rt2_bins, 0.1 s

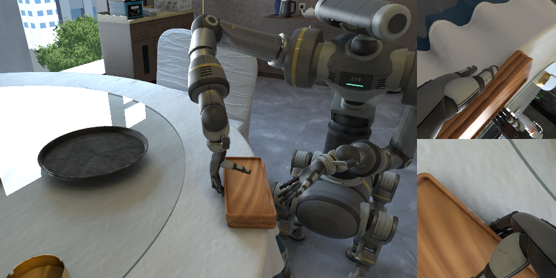R 616 -235 13, -32 66 -68, 35 -59 -73, 81, tips 13 -10 103, 18 90 104, 3 92 105, -10 90 102, -24 88 86. L 528 -105 36, 57 -72 39, -40 17 90, 41, tips 58 -73 73, 29 -122 79, 5 -132 81, -19 -125 78, -41 -104 69. Camera 1337 65 553, -78 -42 -46, -48 88 1

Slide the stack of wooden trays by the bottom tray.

0 127 130 130 130 129 128 0 128 128 128 128 128 128 128 128 128 128 128 128 128 128 128 128 128 128 128 128 128 123 128 128 128 128 128 128 128 128 128 128 128 128 128 128 128
